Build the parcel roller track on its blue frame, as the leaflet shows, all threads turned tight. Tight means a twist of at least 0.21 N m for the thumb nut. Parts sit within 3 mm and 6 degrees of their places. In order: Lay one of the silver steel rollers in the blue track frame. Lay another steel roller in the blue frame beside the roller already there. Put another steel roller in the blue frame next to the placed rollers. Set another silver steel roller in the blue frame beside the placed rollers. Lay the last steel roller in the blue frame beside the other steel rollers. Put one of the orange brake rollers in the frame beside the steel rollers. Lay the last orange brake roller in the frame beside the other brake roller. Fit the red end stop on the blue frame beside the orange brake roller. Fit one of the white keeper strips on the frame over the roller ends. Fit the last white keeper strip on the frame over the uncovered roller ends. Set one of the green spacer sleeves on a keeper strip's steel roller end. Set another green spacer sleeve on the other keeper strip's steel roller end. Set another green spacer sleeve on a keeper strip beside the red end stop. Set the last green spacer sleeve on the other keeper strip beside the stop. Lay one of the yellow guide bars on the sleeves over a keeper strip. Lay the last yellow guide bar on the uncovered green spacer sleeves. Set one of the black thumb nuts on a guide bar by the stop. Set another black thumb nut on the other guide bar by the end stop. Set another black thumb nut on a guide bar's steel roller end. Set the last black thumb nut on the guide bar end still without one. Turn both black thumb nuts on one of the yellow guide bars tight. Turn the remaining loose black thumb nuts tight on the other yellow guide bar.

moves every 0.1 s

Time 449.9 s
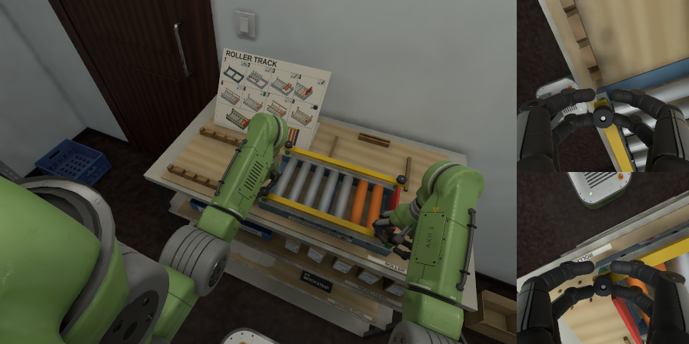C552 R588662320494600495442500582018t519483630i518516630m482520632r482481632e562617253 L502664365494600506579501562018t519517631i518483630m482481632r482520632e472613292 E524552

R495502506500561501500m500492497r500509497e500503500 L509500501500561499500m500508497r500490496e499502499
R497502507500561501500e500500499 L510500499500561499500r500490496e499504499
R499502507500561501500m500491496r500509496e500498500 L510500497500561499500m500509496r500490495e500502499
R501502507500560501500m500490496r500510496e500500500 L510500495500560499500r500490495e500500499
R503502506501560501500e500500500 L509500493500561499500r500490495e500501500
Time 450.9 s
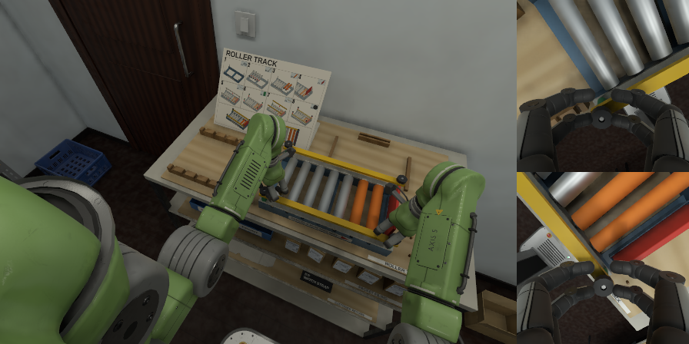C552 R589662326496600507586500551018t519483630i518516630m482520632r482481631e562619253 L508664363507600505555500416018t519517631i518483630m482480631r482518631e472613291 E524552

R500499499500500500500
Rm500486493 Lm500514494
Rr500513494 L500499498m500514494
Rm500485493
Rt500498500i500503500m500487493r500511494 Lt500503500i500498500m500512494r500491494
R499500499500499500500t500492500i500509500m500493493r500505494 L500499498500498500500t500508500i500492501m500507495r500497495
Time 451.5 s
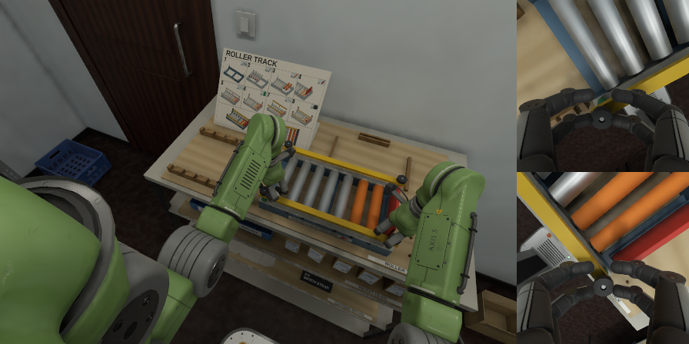C552 R589662326496600507586500550020t519482630i518518630m482520632r482481631e562619253 L508664363507600505555500416020t519518631i518482630m482480631r482519631e472613291 E524552

R498501499500497500500t500491500i500510500m500496493r500502494 L500499498500497500500t500509500i500491500m500504495r500500495
R498499499500495501500i500507500m500497494r500501495 L500497498500495500500i500493500m500503495r500501496
R498496498500493501500m500498496r500500497 L500495499500492500500m500502496r500502497
R496494496500476500500m500499498r500499499 L497493500500475500500m500501497r500503499
R495495493500455499500m500505503r500494503 L495494502500454500500m500500499r500505503
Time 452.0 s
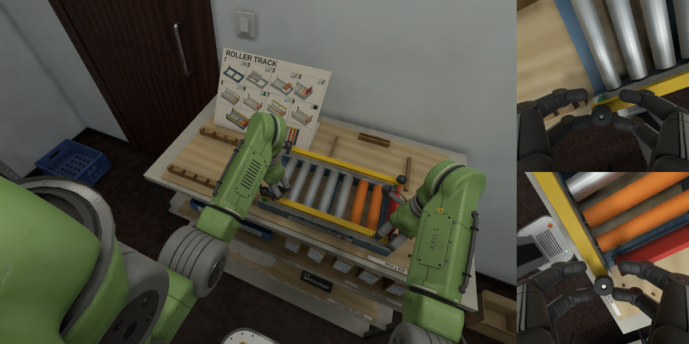C552 R588662325494600505570500572037t519473630i518526630m482519626r482480627e562618253 L508663364505600506574500433036t519526631i518474630m482479627r482522626e472613291 E524552

R495497491500443500500m500507504r500494504 L493496503500442500500m500499500r500505504
R496498491500440500500m500507504r500495503 L492498503500439500500m500496502
R498499491500439500500 L491500501500438500500m500495503r500502502
R500500490500439500500e500491501 L490500499500438500500m500496503
R502500490500439500500e501497502 L490499496500439500500m500497502e501504502
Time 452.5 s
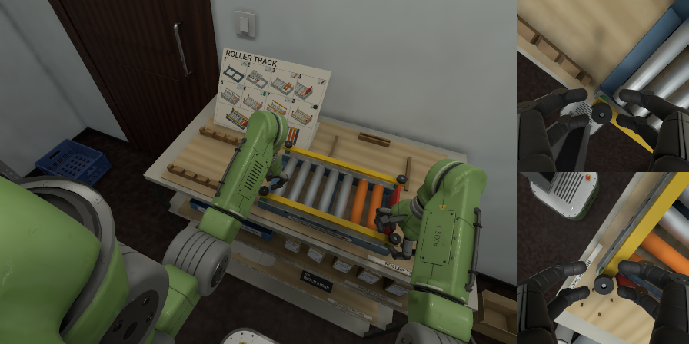C552 R587661321492600498468500595037t519473630i518526630m482526631r482474630e561611252 L503662365497600507593500537036t519526631i518474630m482475630r482526631e472617292 E524552

R503499491500439500500e501498503 L492499494500439500500e502503502
R505499492500438500500 L494499492500439501500e502505503
R507500493499438500500 L495500491500439501500
R508499496499439500500 L496499491500439500500
R509499498500439500500e500494502 L498500490500439500500e500497502
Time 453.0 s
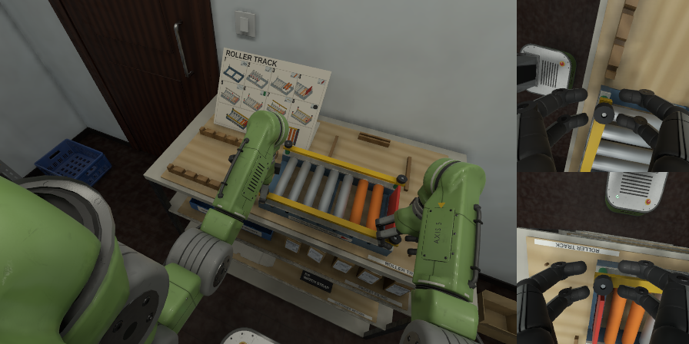C552 R590661318499600491401500513037t519473630i518526630m482526631r482474630e561607252 L500662361492600501507500600036t519526631i518474630m482474631r482526631e473620293 E524552

R508499500501439500500e500515501 L501499491500439500500e500489500
R508499501501439500500e500519502 L502500490500439500500e500487500
R507500502500439499500e500511501 L504500490499439500500e500492501
R507499505500439499500e500503501 L506498492500439500500e500493501
R505500506500439500500e500503500 L507500494500439500500e500497501
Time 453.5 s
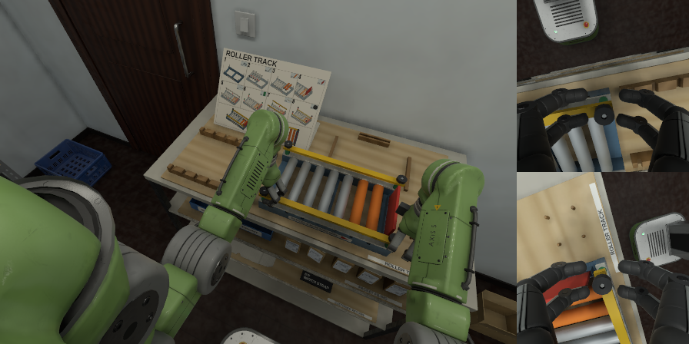C552 R595661320507600495444500417037t519473630i518526630m482526631r482474630e561612252 L502662357496600493414500551036t519526631i518474630m482474631r482526631e473616293 E524552

R504499507500439500500e500502500 L508500496500439500500e500500502
R501500508500439500500e500501499 L508500498500439500500e500504503
R499500508500439500500 L508499500500439500500e500507502
R497499508501439500500 L508499502500439499500
R496498507501439500500 L508499503500439499500e501512503
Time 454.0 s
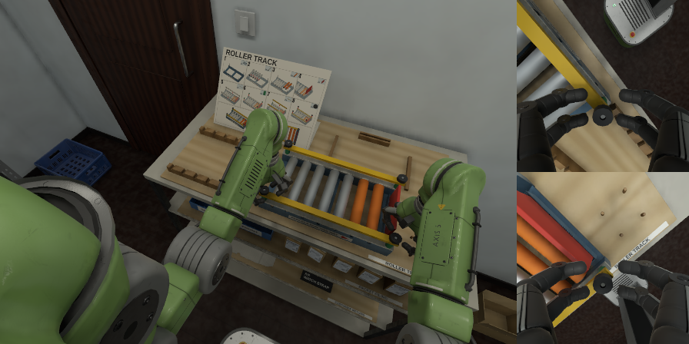C552 R595660325507600504550500413037t519473630i518526630m482526631r482474630e561610252 L507661357505600493416500445036t519526631i518474630m482474631r482526631e473618293 E524552

R494499506501439500500 L506499505500439500500
R493500504500439500500 L505500506500439500500e501511503
R492503502500439500500 L503503507500439500500
R491506501500441500500 L501506508500440500500
R493505500501459500500 L500505506501459500500
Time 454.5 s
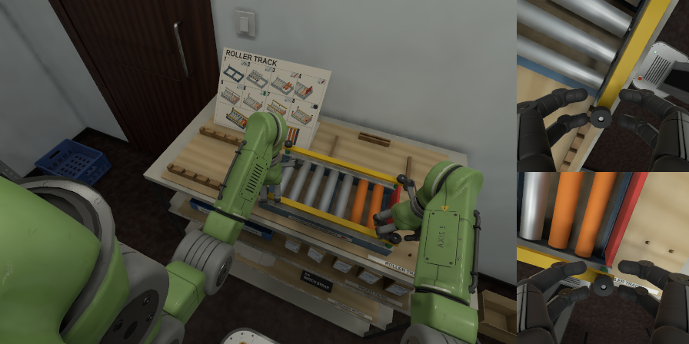C552 R591662327500600508600500502037t519473630i518526630m482526631r482474630e561607251 L509664361508600500508500400036t519526631i518474630m482474631r482526631e473625295 E524552

R497501500501483500500 L500502502501482500500
L499499499
R500499498500500500500
hold
hold
hold
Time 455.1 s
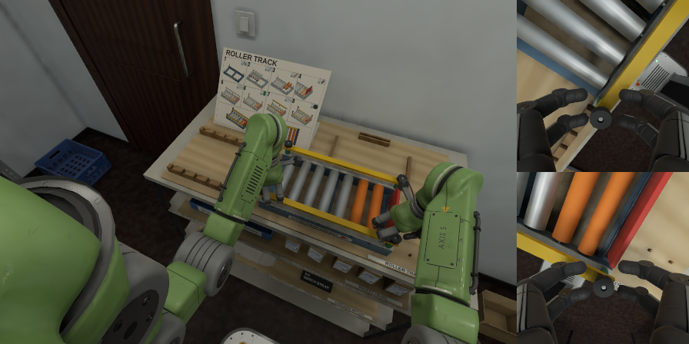C552 R591662327499600508600500510037t519473630i518526630m482526631r482474630e561607251 L509664361508600502516500401036t519526631i518474630m482474631r482526631e473627294 E524552

hold
R499500500
hold
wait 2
R500499499500502500500t500507500i500496500m500495500r500504500 L500499499500502499500t500495500i500504500m500504500r500495500
R500499499500503500500i500495500 L500499499500504499500t500494500i500505500m500505500
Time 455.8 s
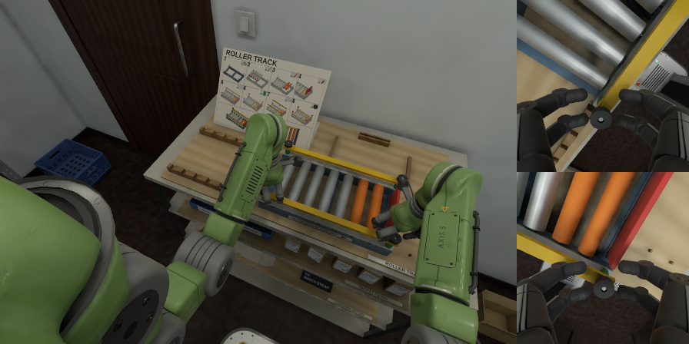C552 R591663327499600508600500509035t519475630i518526630m482526631r482475630e561607251 L509664361508600501515500401035t519525631i518474630m482474631r482525631e473627294 E524552

R501499499500505500500m500495500r500504500e501506501 L500499498500506499500m500505500r500495500
R501499499500511500500i500495500m500495500r500504500 L500500497500510500500i500505500m500505500r500495500
R504499498500530500500i500495500m500495500r500504500e501513502 L499500494500529500500t500499500i500505500m500499500r500495500
R507499497500549500500t500501500m500499500r500504500 L499499492500549500500t500498500m500499500r500499500
R507500495500558500500t500502500m500501499 L497499491500559500500t500497500
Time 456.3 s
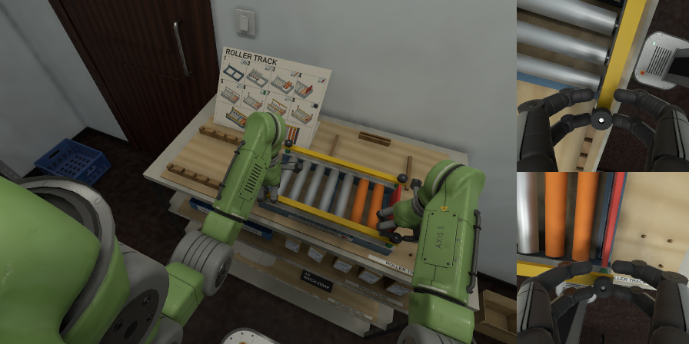C552 R593661327503600508594500467021t519481630i518518630m482520631r482480630e561610251 L509663359509600498473500404022t519520631i518482630m482477631r482519631e473624294 E524552

R506500493500561500500t500501499i500496498m500494497r500505498 L495499491500561500500t500500499i500502499m500504498r500496498
R506500493500561499500i500496498r500505498e500506502 L493500493500561500500t500495496i500511494m500514494r500486493e500479499
R505500492500561499500t500502499i500495498m500493498r500506498e501507503 L492500495500561500500t500489493i500520488m500523488r500476486e500487500
R503500491500561500500t500502499i500496499m500492498r500507497 L491499497500561500500t500486492i500521486m500524486r500474483
R501500490500560500500t500503499i500496499m500491497r500508497 L491499499500561501500t500492496i500511494m500521488r500476485
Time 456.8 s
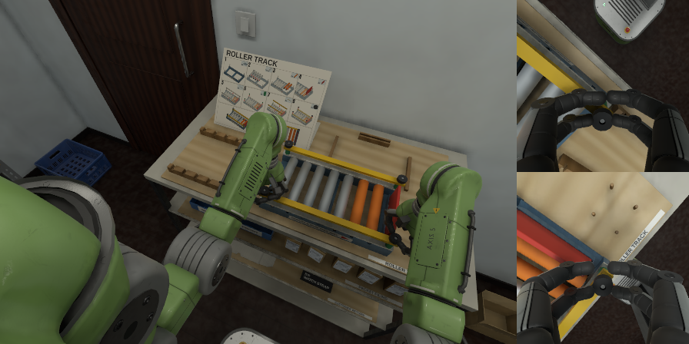C552 R596662323508600501513500401014t519483629i518513628m482519630r482481631e562616253 L506664356502600491402500481000t519510625i518497622m482480629r482519630e473617293 E524552

R499501490500560500500t500502499i500497499r500509496 L492499501500561501500t500507506i500486509m500503502r500498501
R498501491500561500500t500499502i500505503m500498501r500503500 L492499503500561500500t500507505r500498500
R496501491499561500500i500506503m500498500 L494499504500561500500t500507505i500487507r500497500
R494501492499561500500r500504499e501501503 L495500505500561500500m500504500e501496499
R493501494500561500500r500505499e501497501 L496500507500561500500r500495498e501502499
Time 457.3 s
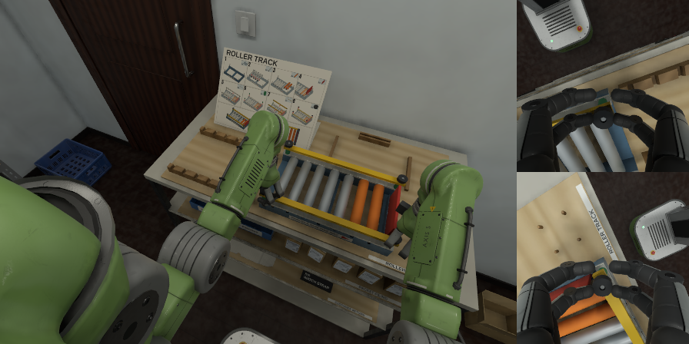C552 R594662319506600494424500435016t519483630i518515630m482518631r482480632e562618254 L502664358494600494431500572016t519517630i518484630m482481632r482521632e473611292 E524552

R492501495500560500500e501494500 L497500507500561500500m500504499r500493498e501505499
R491501497500560501500m500497499r500506498e501493500 L499500507501561500500m500505499r500493497e500504499
R491501499500561501500r500506498 L502501508501561500500r500492497e500503498
R491501501500561501500m500496499r500507498e501498501 L504501507501561501500m500505498e500503499
R491501503500561501500e501497500 L505500506500561501500m500506498r500492496e500504499
